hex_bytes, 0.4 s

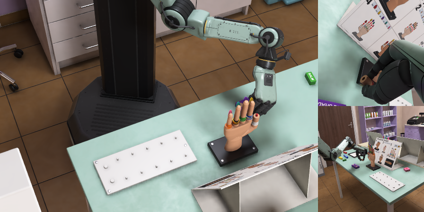R 351 1472 1115, -35 94 -6, 18 0 -98, 5, tips 20 38 148, 21 72 151, 8 53 78, -13 51 69. Base. Camera 1562, 1 79 61, 100 -1 0

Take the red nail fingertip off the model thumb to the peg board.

40C784875832835895FFF80E82E7E880B7CE7DE80080D7F38008027F4800800800
